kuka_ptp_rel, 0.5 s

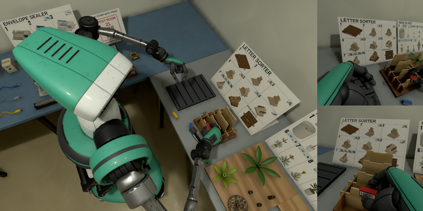R joints 25 68 -47 120 15 -23 91, 487 -154 83, 23 59 -77, 97 -8 23, 10, tips 22 38 122, 22 67 127, -1 61 126, -11 43 56, -22 41 51. L joints 79 74 -84 121 90 -27 47, 472 115 193, -11 -70 -70, -99 16 0, 19, tips 15 -30 124, 24 -64 125, 6 -64 126, -10 -41 66, -21 -39 59. Torso joints 244. Base. Camera 86 -406 1058, 21 44 -87, 89 -46 -2

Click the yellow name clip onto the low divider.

R: PTP_REL {A1 1.52, A2 2.85, A3 0.93, A4 6.54, A5 2.83, A6 -4.44, A7 -0.15}
R: GRIP(22.6)
R: SET_thumb({thumb_x -3.1, thumb_y -6.9, thumb_z 1.0})
R: SET_index({index_x 1.1, index_y 0.1, index_z -1.1})
R: SET_middle({middle_x 4.0, middle_y 6.4, middle_z -0.7})
R: SET_ring({ring_x 0.1, ring_y 0.0, ring_z 1.8})
R: SET_little({little_x 0.8, little_y -2.1, little_z 4.2})
L: PTP_REL {A1 -0.01, A2 0.03, A3 0.00, A4 0.00, A5 0.06, A6 0.02, A7 -0.06}
L: GRIP(18.8)
